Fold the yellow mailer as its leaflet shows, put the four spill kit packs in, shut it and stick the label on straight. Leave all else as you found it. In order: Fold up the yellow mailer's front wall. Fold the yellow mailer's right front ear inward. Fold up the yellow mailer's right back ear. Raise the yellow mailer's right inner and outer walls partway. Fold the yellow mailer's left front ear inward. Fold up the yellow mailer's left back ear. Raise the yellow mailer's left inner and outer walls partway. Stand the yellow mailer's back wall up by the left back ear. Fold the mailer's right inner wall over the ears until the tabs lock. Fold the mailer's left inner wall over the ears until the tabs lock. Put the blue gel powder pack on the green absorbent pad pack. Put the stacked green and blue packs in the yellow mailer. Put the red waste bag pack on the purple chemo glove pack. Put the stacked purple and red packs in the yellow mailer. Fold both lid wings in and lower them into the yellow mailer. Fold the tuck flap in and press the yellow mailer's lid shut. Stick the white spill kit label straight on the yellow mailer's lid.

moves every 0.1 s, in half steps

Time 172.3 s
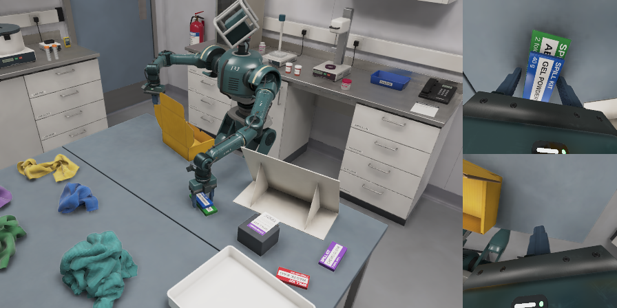C532 R400727725500600500403500524000e405680800 L478764560500600500585500553072e531693611

hold
L500500500500500500497
L500500500
L500500500500500500497
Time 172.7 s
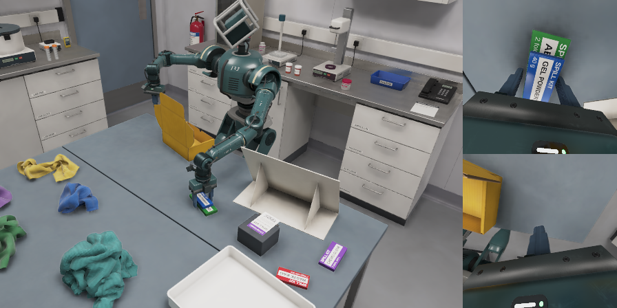C532 R400727725500600500403500524000e405680800 L478764560500600500585500553066e531693611

hold
L500500500500500500497
hold
L500500500500500500497
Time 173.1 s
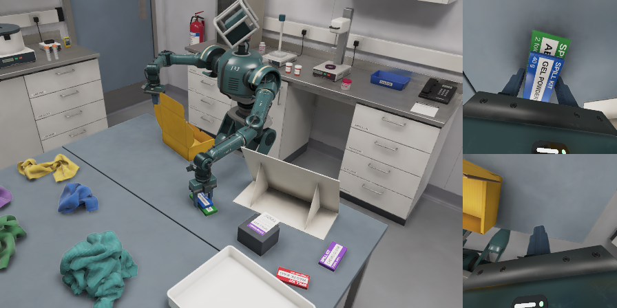C532 R400727725500600500403500524000e405680800 L478764560500600500585500553060e531693611

hold
L500500500500500500497
hold
hold
L500500500500500500497
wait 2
L500454500
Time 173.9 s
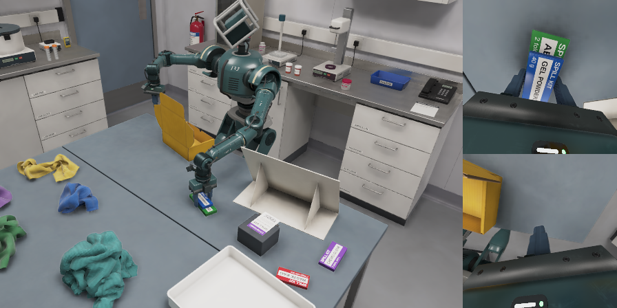C532 R400727725500600500403500524000e405680800 L478764560500600500585500553055e531693611

L500408502
L501388506500500502497e539452481
L504396517e539456483
L508422547500498500500e554474487
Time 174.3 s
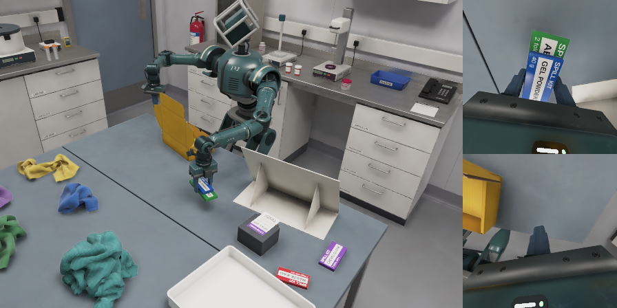C532 R400727725500600500403500524000e405680800 L478745561500600500585500553055e539684607

L511452580500496500500e568490491
L517478599e567498495
L518494605502498498500
L516502607502496498500
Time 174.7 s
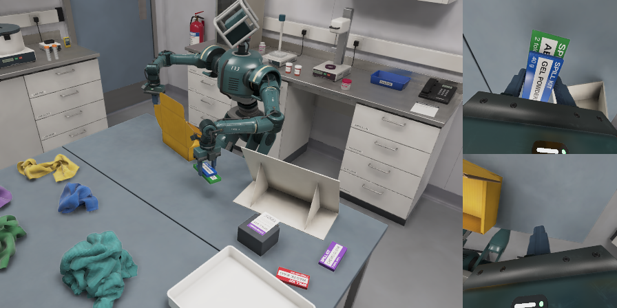C532 R400727725500600500403500524000e405680800 L481736579500600499584501554055e553683606

L515504609502496500500
L517502609
L517502609502498500500
L516502607502496500500
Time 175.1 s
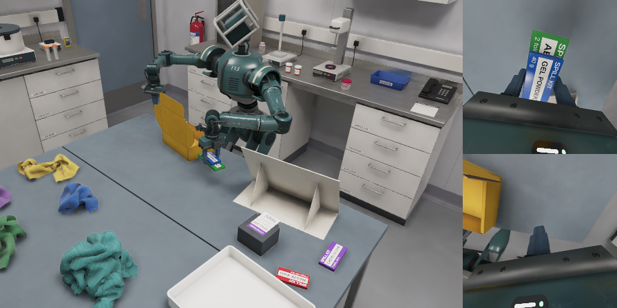C532 R400727725500600500403500524000e405680800 L485736605500600499583501556055e561684607

L515504609
L515502609502498498500
L515502609502496498500e490504499
L515502609
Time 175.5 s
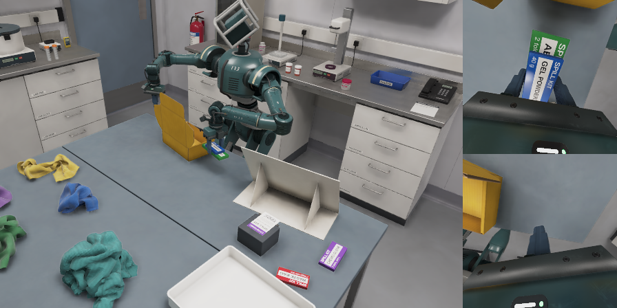C532 R400727725500600500403500524000e405680800 L489736629500600499581500558055e561686608

L515502609502498500500
L511502609502498500500
L502502607502496500500
L473500597
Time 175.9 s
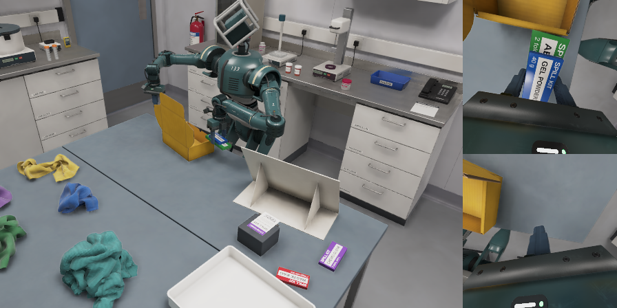C532 R400727725500600500403500524000e405680800 L492736649499600499580501560055e552690608

L442500583502498498500
L420500570502498498500
L409500560500496500500e381496530
L406500556e388480533
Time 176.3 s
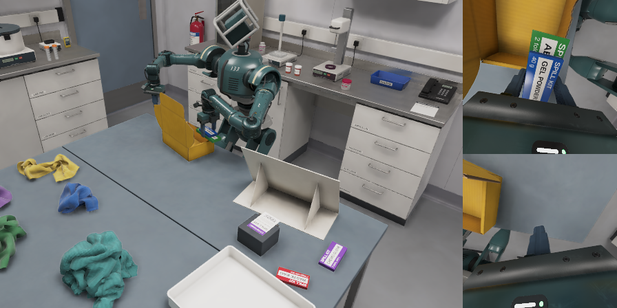C532 R400727725500600501403500524000e405680800 L479737667500600500579500561055e526694613

L404500554500498500500e400486541
L406504552502498500500e410498550
L411514548502496502500
L430546537
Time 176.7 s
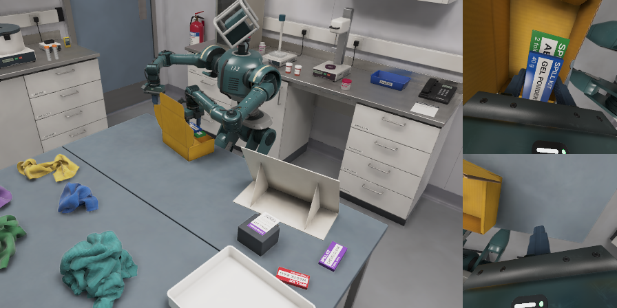C532 R400727725500600500403500524000e405680800 L458737678501600500578500563055e505692624

L457580522
L481600509500498500500
L494602501
L500576498
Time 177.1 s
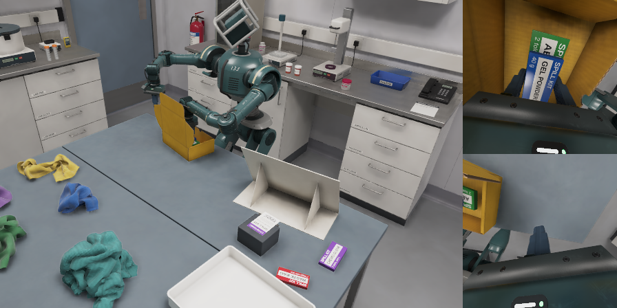C532 R400727725500600500403500524000e405680800 L450757683501600500576500565055e503701630

L500542498500502502519
L500518498
hold
hold
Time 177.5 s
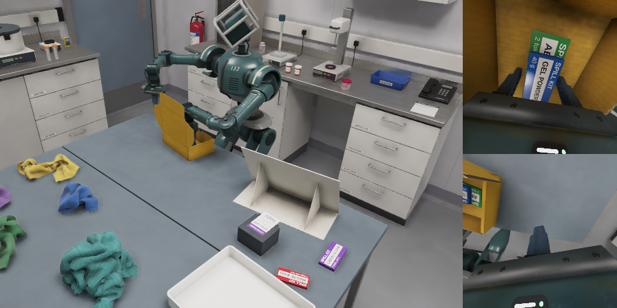C532 R400727725500600500403500524000e405680800 L450763683500600499577500564071e504704631

hold
hold
L502454500
L502410500
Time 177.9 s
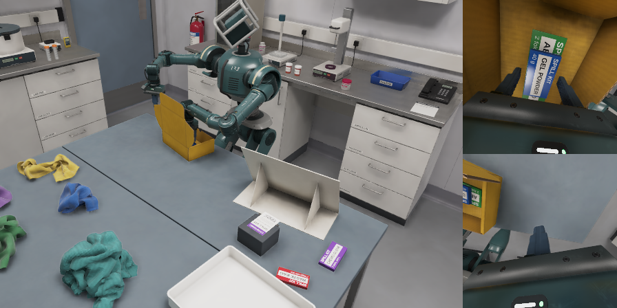C532 R400727725500600500403500524000e405680800 L450756683500600500577500564074e504702630

L504392499e488448482
L511396495502496500500e493448481
L523408483502484500500
L533422468500470500500e523454465
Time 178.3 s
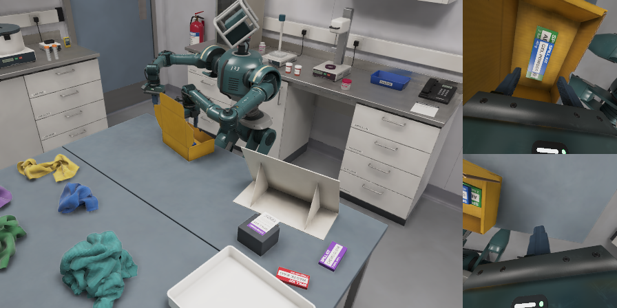C532 R400727725500600500403500524000e405680800 L454735680499600500571500570074e503692625

L542440455500464500500e538450457
L550456446500464502500e555462453
L554468441500464502500
L557472439500464500500
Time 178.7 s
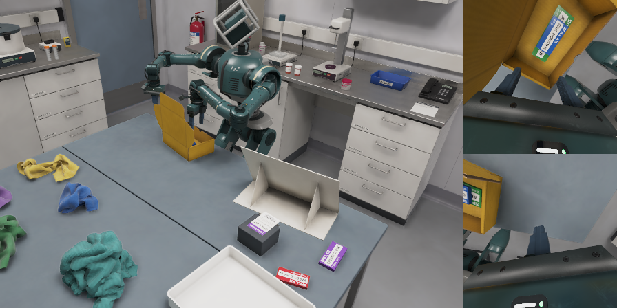C532 R400727725500600500403500524000e405680800 L465726668498600499549502587074e514684615

L557474439500462500500e578468460
L557476439500464500500e582462465
L557474437498464500500e583470471
L557474437498464502500e588480478
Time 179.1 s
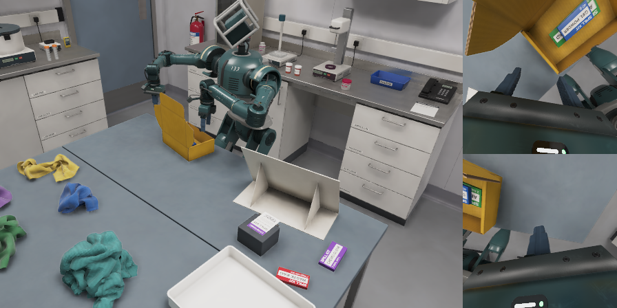C532 R400727725500600500403500524000e405680800 L477720655497600498523503597074e532678608

L555472437500464502500
L555470439500464500500
L553468439500464500500
L551464436500464502500
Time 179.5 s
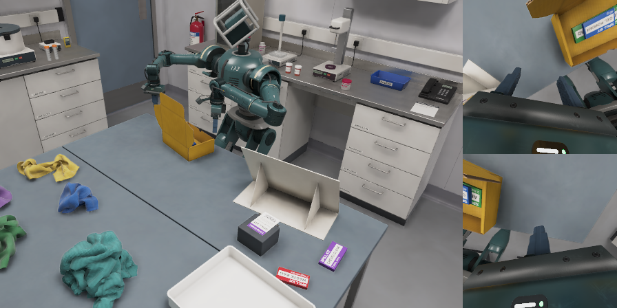C532 R400727725500600500403500524000e405680800 L489713641497600497495503600074e552674605

L547462436500462502500
L545458437498464500500
L543456437498464500500
L541454439500464502514
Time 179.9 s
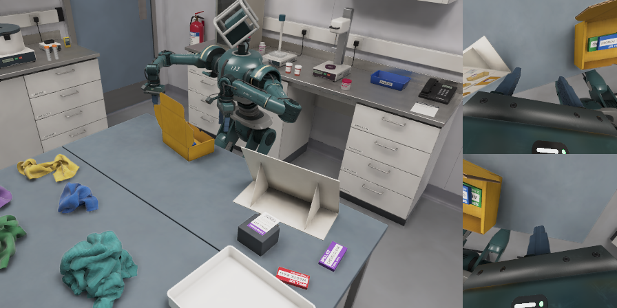C532 R400727725500600500403500524000e405680800 L499704627496600495468503595074e568671607

L541454439500464502500
L541454437500464500500
L541456437500464502500
L543458435498464502500
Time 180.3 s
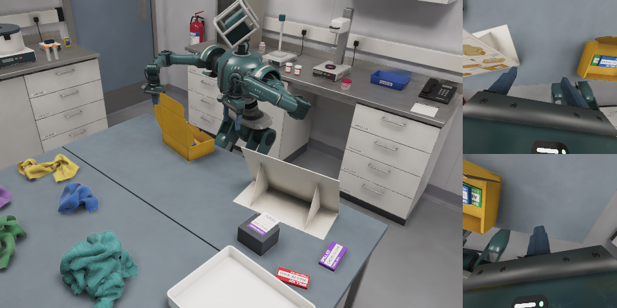C532 R400727725500600500403500524000e405680800 L506695615496600495446502584088e578668610

L547464434498462502500
L549470434500462502500
L551476434500464500500
L556480433500464500500
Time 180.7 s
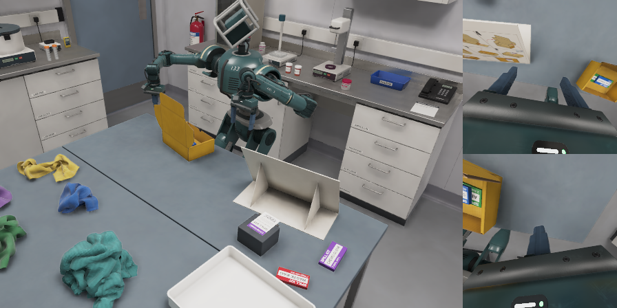C532 R400727725500600500403500524000e405680800 L517688601497600493425502566088e585667614

L556486433498464502500
Re498500500 L556490433498464502500e530492518
L558492433500464502500e524492515
L553492439500466502500e516496512
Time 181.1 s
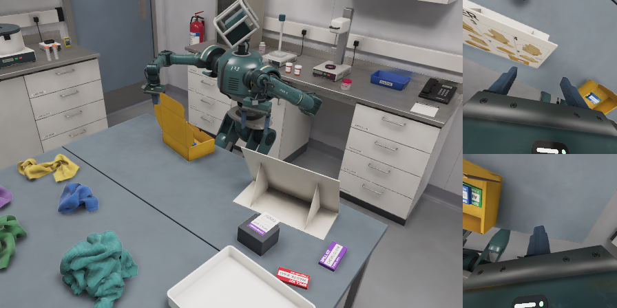C532 R400727725500600500403500524000e405680800 L529685586497600492410501543088e591667617

L533496462498478500500e507498505
Le502498502
hold
hold
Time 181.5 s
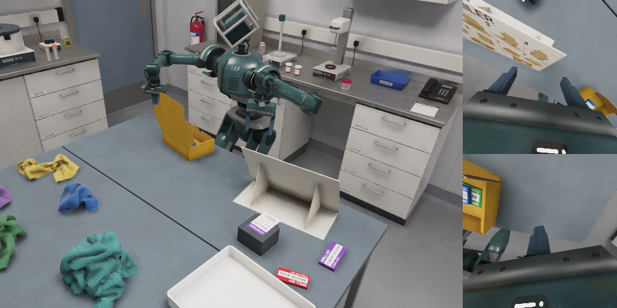C532 R400727725500600500403500524000e405680800 L534685581498600491406501534088e593666618

hold
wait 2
L500500500 B499502499
B497506497
B496509495
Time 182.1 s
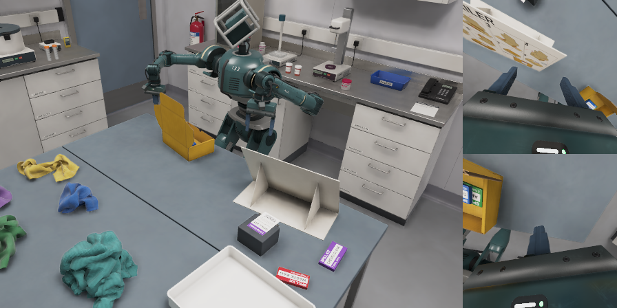C532 R400727725500600500403500524000e407680800 L534685581498600491406501534088e593666617

B495511493
B495514492
B494516491
B492519489
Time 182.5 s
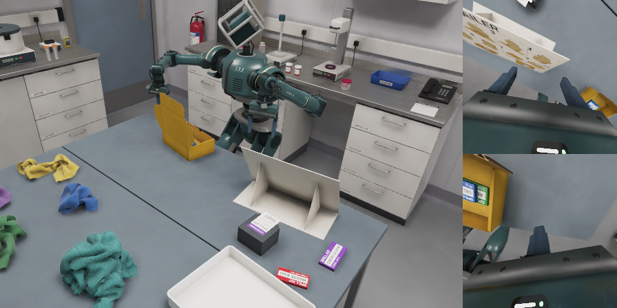C532 R407727725500600500404500527000e414680800 L536685577498600491407501537088e596666613

B491522488
B490524487
B490526485
B489528484
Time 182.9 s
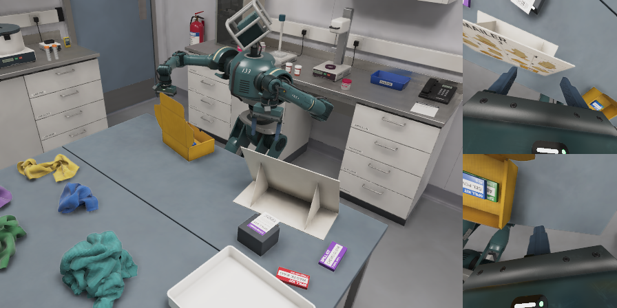C532 R416727725500600500405500530000e426680799 L539685572498600491408501540088e601666604

B488530483
B487532482
B487534481
B486535480
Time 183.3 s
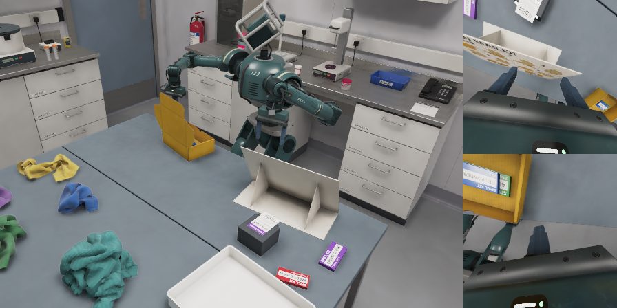C532 R428727723500600500406500535000e443680797 L544685564497600491411501545088e607666593

B486536479
B485537479
B485538479
B485539478
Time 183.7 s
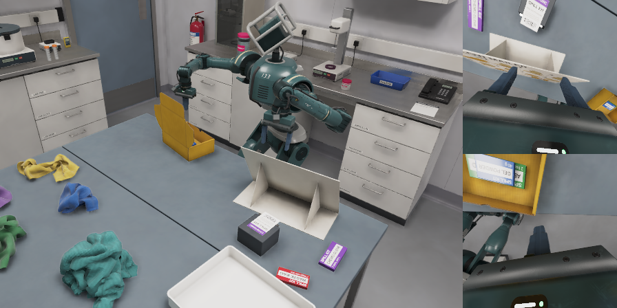C532 R445727720500600500409500542000e462680793 L548685553497600492414501551088e613666580

B485540477
B485540478
B484540478
B484540477
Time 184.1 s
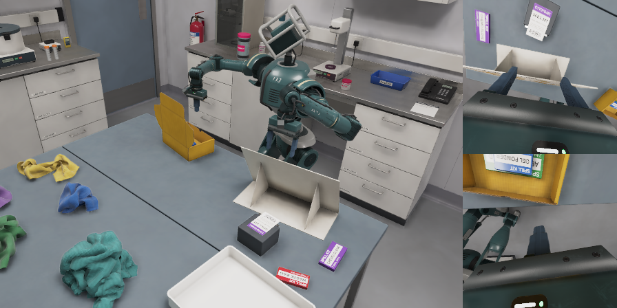C532 R461727717500600500412500548000e483680788 L552685543496600492418501557088e618666564

B485539477
B485539478
B485538479
B485537479
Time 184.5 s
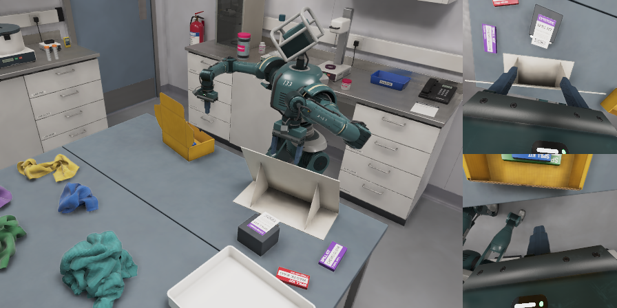C532 R475727712500600500416500554000e503680782 L555685532495600492422501563088e622666549

B486536480
B487535480
B487533481
B487531482
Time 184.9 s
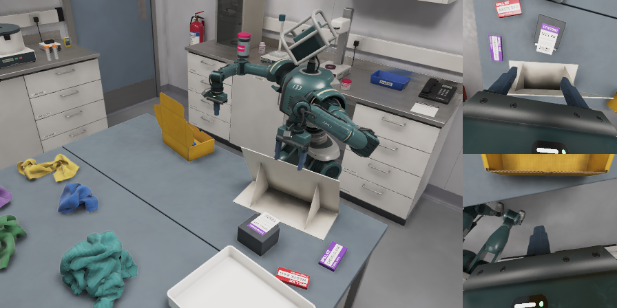C532 R488727707500600500419500559000e520680775 L557685523495600493426501567088e625666536

B488530483
B489528485
B490525486
B491523487
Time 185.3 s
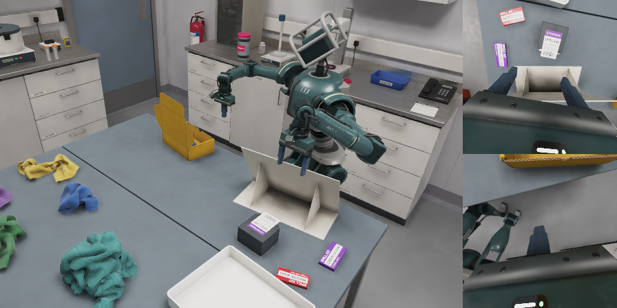C532 R498727702500600500422500563000e534680769 L558685515495600493429501571088e627666525

B492521488
B492519489
B493516491
B495513493
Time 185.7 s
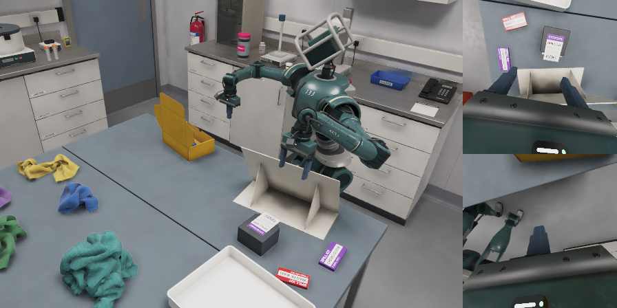C532 R504727699500600500424500565000e543680764 L559685511494600493431501572088e628666517

B496510494
B497507495
B498505497
hold
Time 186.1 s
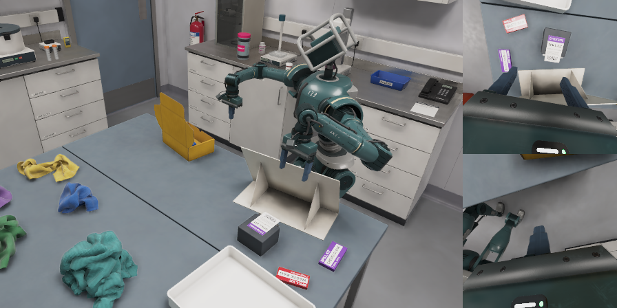C532 R507727698500600500425500566000e546680762 L559685508494600493432501573088e628666514

hold
hold
hold
hold
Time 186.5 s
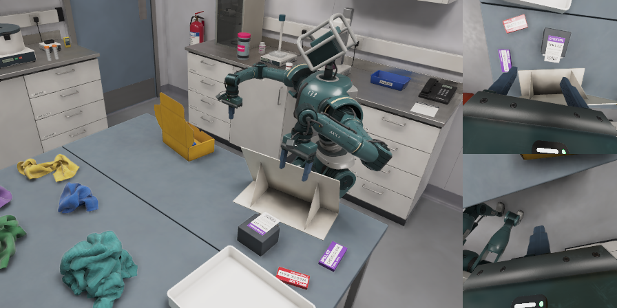C532 R507727698500600500425500566000e546680762 L559685508494600493432501573088e628666514

L512530484500514498490
L527558467498530498500
L532570458498536498500
L532570460498536498500
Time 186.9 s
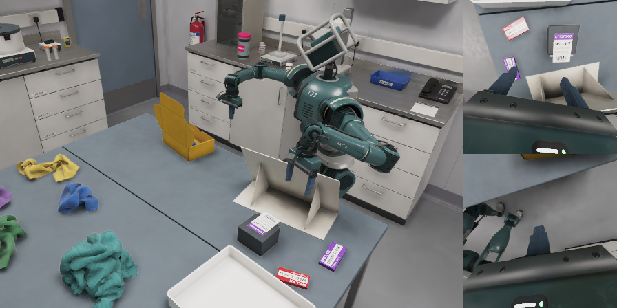C532 R507727698500600500425500566000e547680762 L564695503494600494446502584088e636668515

L531570462497534495500
L530568460497534495500
L530568460498534498500
L530568460498534498500
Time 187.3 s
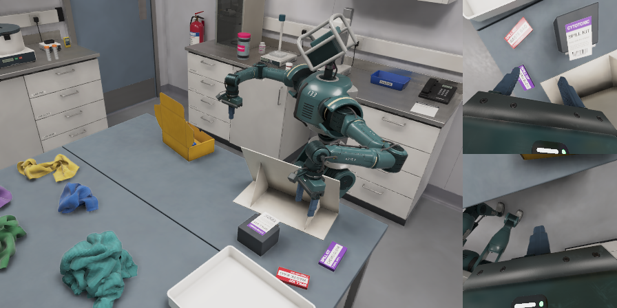C532 R507727698500600500425500566000e547680762 L571712493495600494473504596078e644670517

L526568459497536495500
L520568456497536495500
L512568453498536498500
L504568452498534498500
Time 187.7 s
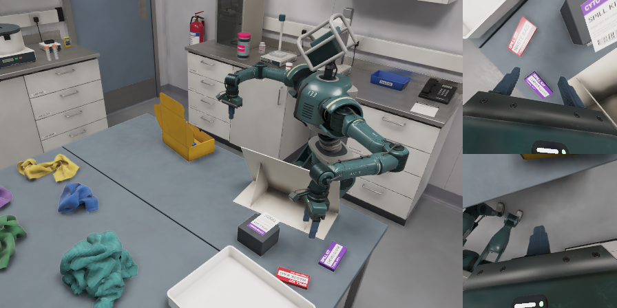C532 R507727698500600500425500566000e547680762 L575727483496600494500506600078e646669517

L491564448496534497500
L481560447497536495500
L471556448499536496500
L463554447498532498500
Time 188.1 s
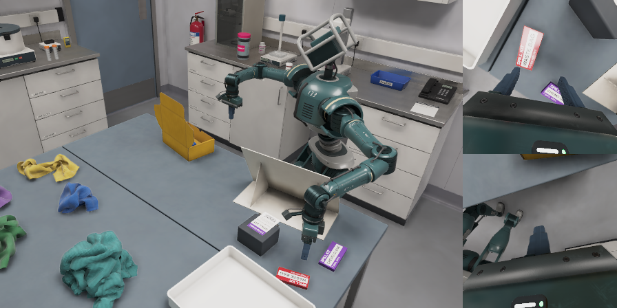C532 R507727698500600500425500566000e547680762 L570740472498600494526506596078e636670515

L455554443498524500500
L455552443498514500500
L471532464
L489510488
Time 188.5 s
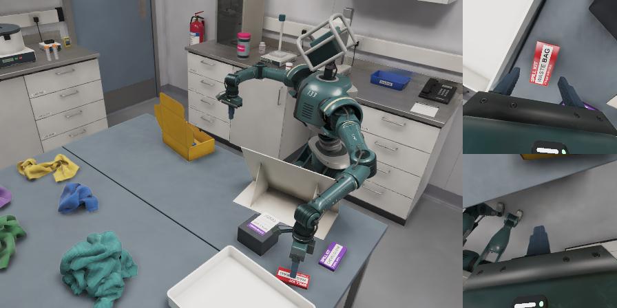C532 R507727698500600500425500566000e547680762 L563749463498600494535506593078e620674513

L498500500498500500500
hold
L498504502500500500497
L499522504
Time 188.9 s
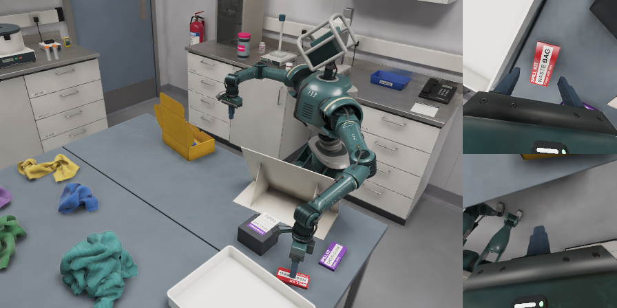C532 R507727698500600500425500566000e547680762 L563750463497600493535507593075e620674513

L499542508500498500500e486504498
L499552506
L497550504500500500497
L500540502500500500500
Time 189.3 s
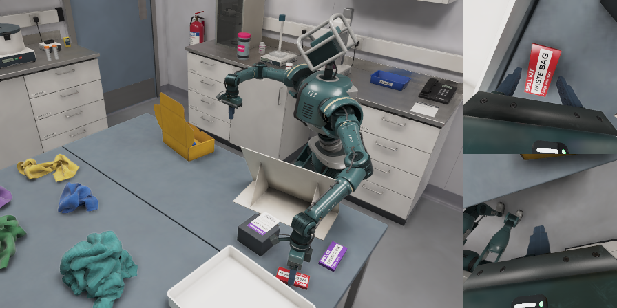C532 R507727698500600500425500566000e547680762 L563760464498600493535507594072e616676514

L500526502500500500497
L500512500
L500504500500500500497
hold
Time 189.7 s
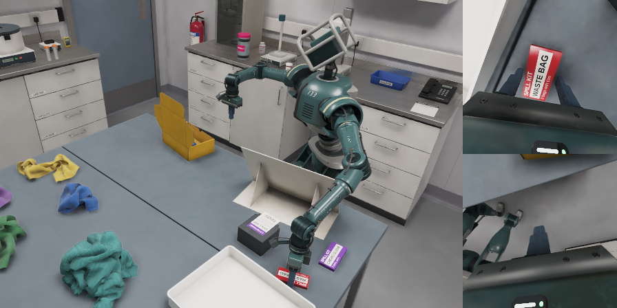C532 R507727698500600500425500566000e547680762 L563763464498600494535507594066e615678514

L500500500500500500497
hold
L500500500500500500497
hold
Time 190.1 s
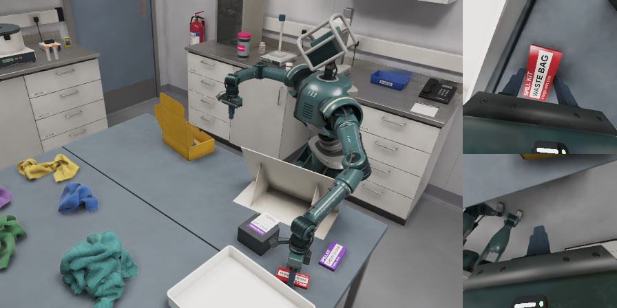C532 R507727698500600500425500566000e547680762 L563763464498600494535507594060e615678514

L500498500500500500497
hold
L500500500500500500497
hold
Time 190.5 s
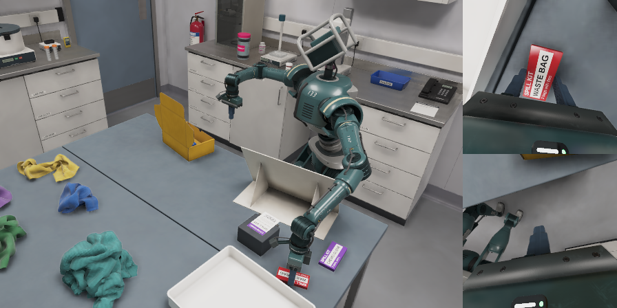C532 R507727698500600500425500566000e547680762 L563763464498600494535507594053e615678514

L500500500500500500497
hold
hold
L500500500500500500497
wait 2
L505470507500490500500
L510444514502482500500
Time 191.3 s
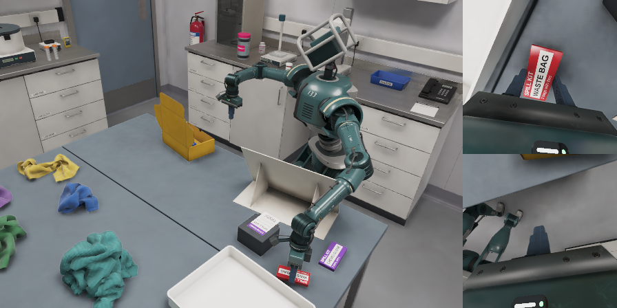C532 R507727698500600500425500566000e547680762 L563759465498600493530507595052e617677514

L519446521502474502500
L526464528502468500500
L530480532504464501500
L532490535504464501500
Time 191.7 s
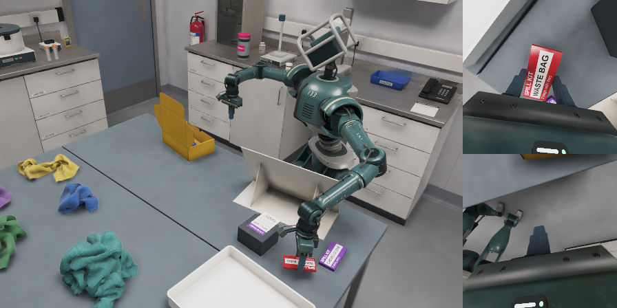C532 R507727698500600500425500566000e547680762 L569752471499600495506505600052e628673514

L535496537504464501500
L535498537504464501500
L535500537504464501500
L535500537504466501500
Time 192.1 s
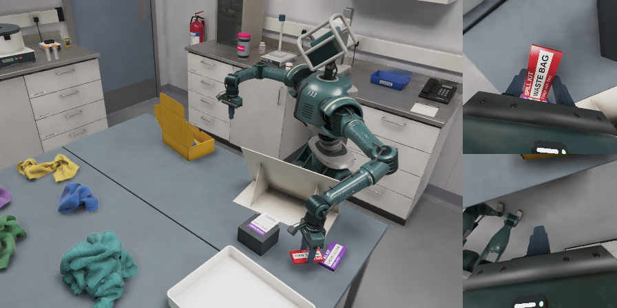C532 R507727698500600500425500566000e547680762 L576752478500600496482504598052e638671515

L535498537504466501500
L535498537502464500500
L535498537502464500500e543496512
L535498537504466501500e543500514
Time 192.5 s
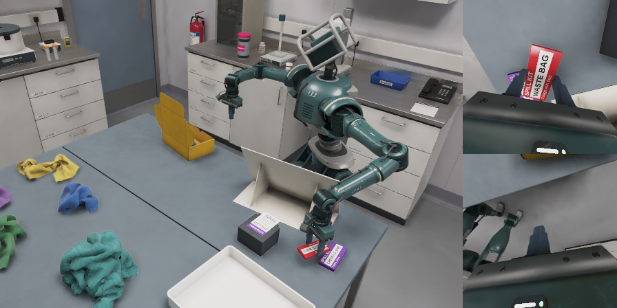C532 R507727698500600500425500566000e547680762 L585751487500600498454502589052e647669518

L535500537504464501500
L532500535504466501500
L519500521502480500500
hold
